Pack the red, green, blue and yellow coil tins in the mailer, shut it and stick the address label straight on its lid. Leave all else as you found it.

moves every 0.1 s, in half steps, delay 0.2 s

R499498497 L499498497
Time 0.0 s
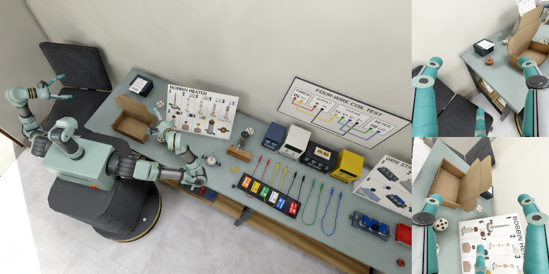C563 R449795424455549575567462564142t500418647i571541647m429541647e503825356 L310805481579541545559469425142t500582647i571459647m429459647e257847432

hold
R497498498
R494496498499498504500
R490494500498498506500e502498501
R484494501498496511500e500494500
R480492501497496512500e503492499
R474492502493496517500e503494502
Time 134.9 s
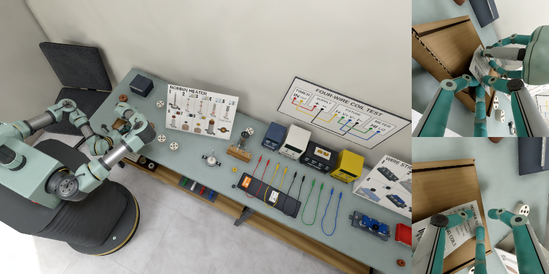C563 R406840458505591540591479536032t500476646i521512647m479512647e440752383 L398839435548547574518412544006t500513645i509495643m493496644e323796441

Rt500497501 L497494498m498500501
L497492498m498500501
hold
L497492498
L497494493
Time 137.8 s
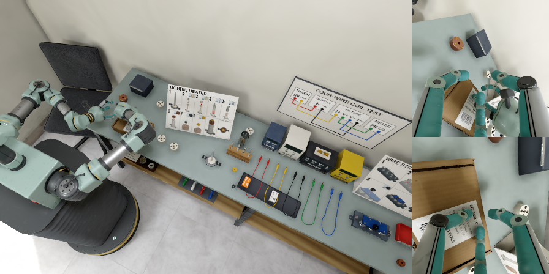C563 R406839458505591540591479536033t500475647i521512647m479512647e440752383 L375817460548547574518412544048t500532647i528484646m473484646e293778459

hold
hold
hold
hold
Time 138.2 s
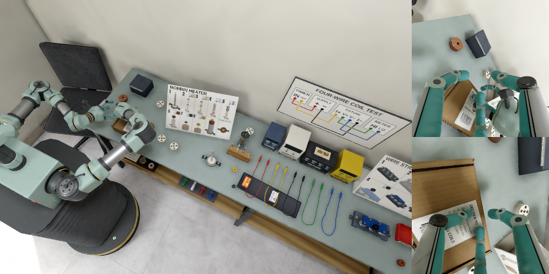C563 R406839458505591541591479536033t500475646i521512647m479512647e440752383 L375817460548546575518412543048t500532647i528484646m473484646e293778459

L498498496
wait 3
R497494498 L498498499
R497486498
R495476494500494500500
R492468487503484499500t500500501
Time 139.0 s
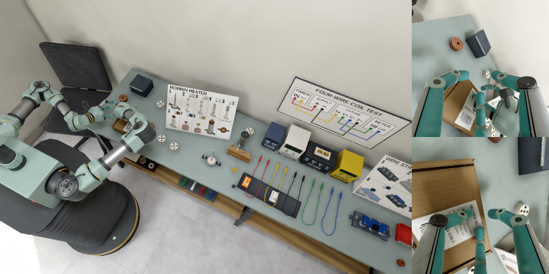C563 R406839458505591541591479536033t500475647i521512647m479512647e440752383 L375817460548546575518412543048t500532647i528484646m473484646e293779459

R484468470506470499500t500503499e521484473
R477476453506460499500
R468492437507456500500
R465506435509454501500
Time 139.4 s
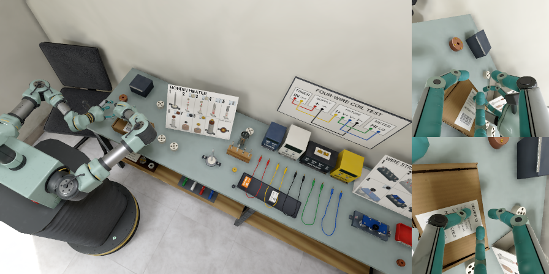C563 R405835456503591542588478543035t500473648i521512647m479512647e441750381 L375817460548546574518412543048t500532647i528484646m473484646e293779459

R471518446507458500500
R480524465503466499500
R490526483500478500500
R496524492
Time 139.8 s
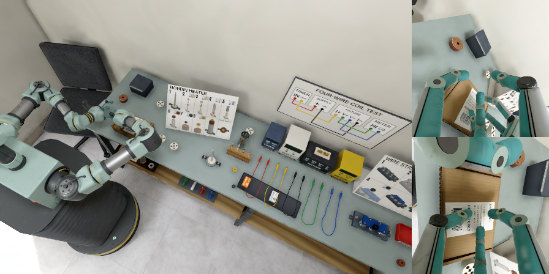C563 R400836446491589545574475563033t500475647i521512647m479512647e447751373 L375817460548546574518412543048t500532647i528484646m473484646e293779459

R498516496
R497504498
R498486499
R501470496t500495500i504503500m496502500
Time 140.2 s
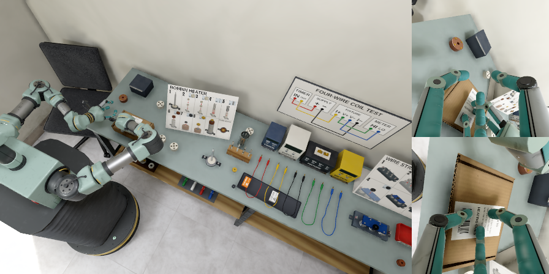C563 R399840444487589544568475569033t500475646i521512647m479512647e449755372 L375817460548546575518412543048t500532647i528484646m473484646e293779459

R511454483t500487500i511507500m489507500
R524446465t500486500i513507500m488508500
R544450443
R559458424i505503500m495503500
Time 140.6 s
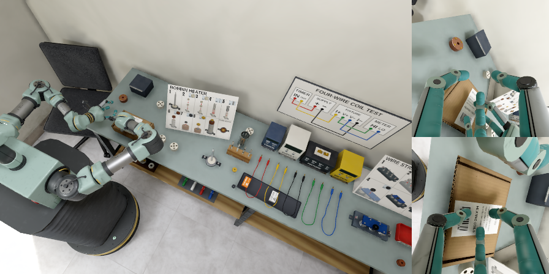C563 R399836444487589544568475569042t500470646i525514647m475514647e449752371 L375817460548546574518412543048t500532647i528484646m473484646e293779459

R566466417e543478398
R564470418
R558474426
R550476435e528516410
